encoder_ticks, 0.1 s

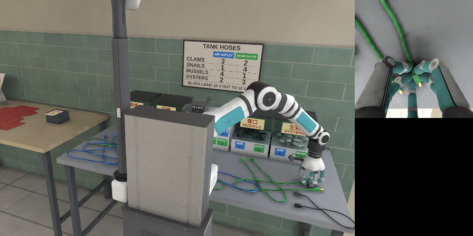R joints 48 55 72 1 52 5, 502 -492 10, 1 0 -100, 60 -80 1, 21, tips 0 -20 142, 14 -5 139, 12 13 141, -13 11 140, -10 -4 138. Torso joints 619. Base. Camera -824 -307 751, 88 34 -34, 37 -93 2
2597,2675,2867,2054,2644,2100,21,0,-20,142,14,-5,139,12,13,141,-13,11,140,-10,-4,138,619,0,0,2048

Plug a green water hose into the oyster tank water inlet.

2597,2674,2869,2054,2643,2100,49,0,-33,148,32,-10,147,19,28,147,-20,27,147,-30,-10,147,619,0,0,2048
